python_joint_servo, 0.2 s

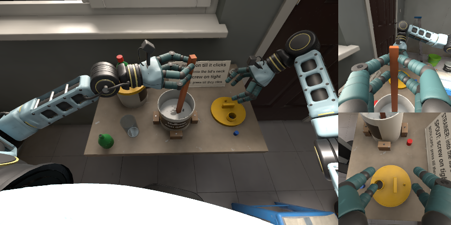R joints 52 26 -32 69 79 -103 11, 540 -150 134, -16 55 -82, 96 27 -1, 69, tips 19 -43 130, 19 43 131, -19 43 131, -19 -43 131. L joints 22 57 -34 134 -106 22 -101, 453 35 280, 49 -86 -12, -87 -50 0, 9, tips 19 12 130, 19 -14 131, -19 -13 131, -19 12 130. Torso joints 604. Base. Camera 121 15 579, 51 11 -85, 21 -98 0
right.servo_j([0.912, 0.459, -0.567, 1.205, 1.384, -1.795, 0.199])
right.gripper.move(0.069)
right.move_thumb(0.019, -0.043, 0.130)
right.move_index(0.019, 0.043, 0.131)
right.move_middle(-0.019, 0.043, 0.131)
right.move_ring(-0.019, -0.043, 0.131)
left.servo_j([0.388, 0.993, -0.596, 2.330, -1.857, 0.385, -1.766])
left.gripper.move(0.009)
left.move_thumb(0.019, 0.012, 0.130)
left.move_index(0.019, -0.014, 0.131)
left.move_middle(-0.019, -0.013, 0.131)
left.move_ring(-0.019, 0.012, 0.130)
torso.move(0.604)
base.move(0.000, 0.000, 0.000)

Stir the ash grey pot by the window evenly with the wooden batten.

right.servo_j([0.912, 0.459, -0.567, 1.206, 1.384, -1.795, 0.200])
right.gripper.move(0.070)
right.move_thumb(0.019, -0.044, 0.130)
right.move_middle(-0.019, 0.044, 0.131)
left.servo_j([0.359, 1.001, -0.623, 2.314, -1.836, 0.345, -1.828])
left.gripper.move(0.000)
left.move_thumb(0.019, -0.010, 0.119)
left.move_index(0.019, 0.023, 0.106)
left.move_middle(-0.019, 0.023, 0.105)
left.move_ring(-0.019, -0.021, 0.108)
